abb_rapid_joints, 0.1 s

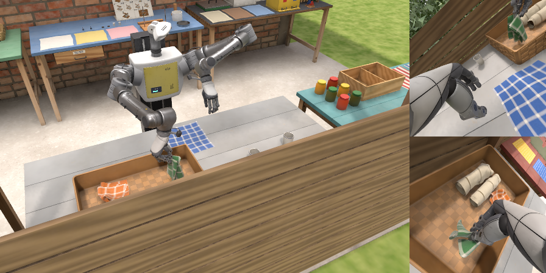R joints 103 38 -104 37 -70 91 -83, 780 -196 173, -8 42 -90, 14 -89 -43, 0, tips 17 41 135, 26 53 135, 6 54 136, -11 51 131. L joints 119 70 -97 126 -99 69 -96, 499 145 198, 0 0 -100, -100 0 0, 49, tips 13 -18 134, 25 -84 136, 7 -84 135, -11 -84 131. Torso joints 566. Base. Camera 1848 -509 1188, -71 33 -62, 42 91 0
T_ROB_R: MoveAbsJ [103.4,38.3,-104.3,37.2,-70.2,91.4,-83.3], vmax, fine, tool0;
T_ROB_R: g_MoveTo 0.0;
T_ROB_R: Set_thumb [16.9,41.5,135.3];
T_ROB_R: Set_index [26.0,53.2,135.4];
T_ROB_R: Set_middle [5.8,53.8,135.6];
T_ROB_R: Set_ring [-11.1,51.2,131.5];
T_ROB_L: MoveAbsJ [119.4,70.2,-97.1,126.4,-99.1,68.9,-95.7], vmax, fine, tool0;
T_ROB_L: g_MoveTo 49.4;
T_ROB_L: Set_thumb [13.3,-18.3,134.1];
T_ROB_L: Set_index [24.9,-83.7,135.6];
T_ROB_L: Set_middle [6.5,-84.0,135.3];
T_ROB_L: Set_ring [-11.4,-84.3,131.2];
Set_torso [565.5];
Set_base [0.0,0.0,0.0];

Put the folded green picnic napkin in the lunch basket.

T_ROB_R: MoveAbsJ [102.2,36.8,-104.0,34.4,-70.5,90.0,-88.0], vmax, fine, tool0;
T_ROB_R: g_MoveTo 0.2;
T_ROB_R: Set_thumb [21.6,80.7,115.7];
T_ROB_R: Set_index [19.2,32.6,125.5];
T_ROB_R: Set_middle [5.4,42.9,129.9];
T_ROB_R: Set_ring [-11.1,51.1,131.5];
T_ROB_L: Set_thumb [13.4,-18.3,134.1];
T_ROB_L: Set_index [24.8,-84.0,135.6];
T_ROB_L: Set_middle [6.5,-83.2,135.3];
T_ROB_L: Set_ring [-11.4,-84.4,131.2];
Set_base [-0.1,0.0,0.0];
